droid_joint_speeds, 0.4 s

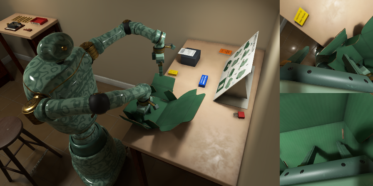R joints 111 -8 -124 76 -87 71 -116, 476 66 15, 1 0 -100, -16 -99 0, 65. L joints 110 64 -95 100 135 -109 90, 492 343 155, 3 -11 -99, 33 -94 11, 110. Torso joints 293. Base. Camera 810 -661 983, -31 65 -69, 94 33 -12

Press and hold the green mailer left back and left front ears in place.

[0.00, 0.00, 0.00, 0.00, 0.00, 0.00, 0.00, 0.41, 0.12, -0.39, -0.24, -0.22, 0.16, 0.04, 1.19, 0.00, 0.000, 0.000, 0.000, 0.000]
